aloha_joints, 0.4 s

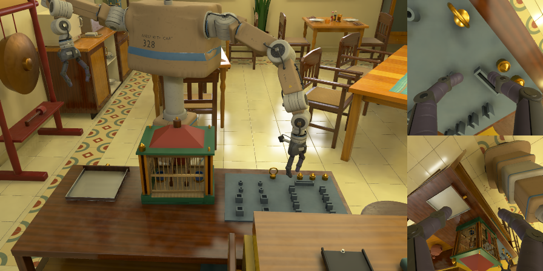R joints 132 60 -125 127 -65 20 -8, 325 -300 360, 6 23 -97, -97 26 0, 69, tips 0 -43 146, 0 42 147. L joints 66 68 -124 53 -36 22 68, 249 660 69, 0 0 -100, -93 37 0, 36, tips 0 27 146, 0 -26 147. Torso joints 735. Base. Camera 1463 771 854, -82 -34 -47, -38 92 -1
[1.145, 1.187, -2.166, 0.922, -0.621, 0.381, 1.178, 0.28, 0.000, 0.027, 0.146, 0.000, -0.026, 0.147, 2.298, 1.043, -2.177, 2.213, -1.141, 0.341, -0.136, 0.55, 0.000, -0.043, 0.146, 0.000, 0.042, 0.147, 0.735, 0.000, 0.000, 0.000]

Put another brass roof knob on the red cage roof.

[1.151, 1.185, -2.166, 0.928, -0.628, 0.375, 1.180, 0.28, 0.000, 0.027, 0.146, 0.000, -0.026, 0.147, 2.295, 1.047, -2.181, 2.202, -1.141, 0.342, -0.151, 0.55, 0.000, -0.043, 0.146, 0.000, 0.043, 0.147, 0.735, -0.006, 0.010, 0.067]
